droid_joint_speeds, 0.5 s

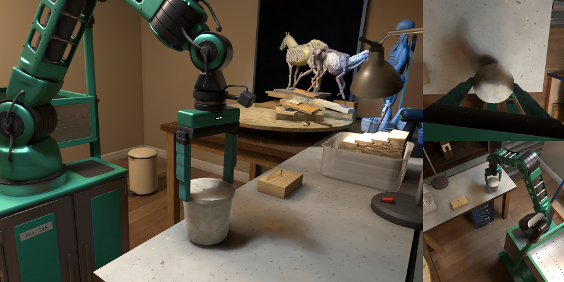R joints -35 23 -30 107 -18 50 31, 787 73 879, 0 0 -100, -17 -99 0, 113. Camera 1142 -395 1136, -58 77 -26, 80 60 3

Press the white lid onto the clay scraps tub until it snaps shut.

[0.01, 0.03, 0.01, 0.01, 0.00, -0.03, 0.00, 0.00]
